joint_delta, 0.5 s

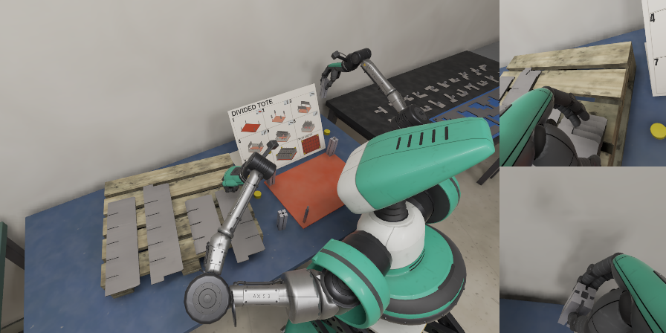R joints 119 60 -72 51 -104 72 -153, 700 -538 200, 17 24 -96, 85 -52 2, 21, tips 15 28 124, 24 64 125, 7 64 125, -10 42 56, -22 42 51. L joints 117 58 -72 125 74 -96 83, 519 155 157, -1 -15 -99, -96 -28 5, 47, tips 15 -16 124, 24 -78 126, 6 -78 125, -10 -40 66, -22 -39 60. Torso joints 103. Base. Camera 73 516 858, 52 -46 -72, -67 -74 -1

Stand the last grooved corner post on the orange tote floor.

R500500500499501499499485t501512497i499494498m500495498r500500500l501499501 L500499499499499500500499t500500500i500500500m500500500r500500500l500499500 B428575408
